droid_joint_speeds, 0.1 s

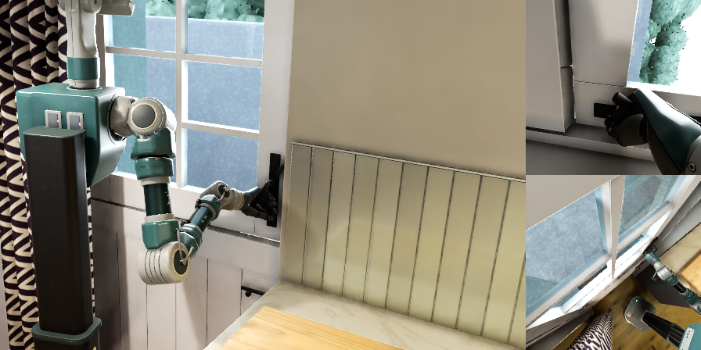R joints -25 12 17 127 -24 -46 -17, 394 -413 1065, 21 -81 -54, 98 14 17, 0, tips 14 44 123, 22 51 126, 4 51 125, -13 47 122, -28 56 109. Torso joints 910. Camera -1174 -660 1689, 94 16 -29, 19 -98 4

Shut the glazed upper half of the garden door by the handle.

[-0.26, -0.07, 0.03, 0.18, -0.01, 0.03, 0.16, 1.00, 0.000, 0.000, 0.000, 0.000, 0.000, 0.000, 0.000, 0.000, 0.000, 0.000, 0.000, 0.000, 0.000, 0.000, 0.000, 0.003]
